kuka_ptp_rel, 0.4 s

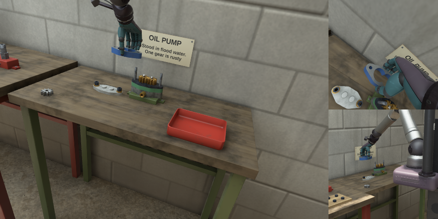R joints 37 43 14 81 11 22 -32, 641 -245 167, 0 0 -100, 99 -11 0, 51, tips 16 15 124, 21 81 125, 4 81 125, -12 79 122, -27 76 109. Torso joints 698. Base. Camera -213 -498 389, 88 6 -47, 14 -98 14

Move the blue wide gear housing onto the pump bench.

PTP_REL {A1 -2.83, A2 6.44, A3 -0.43, A4 0.16, A5 -0.62, A6 -7.07, A7 1.06}
GRIP(36.8)
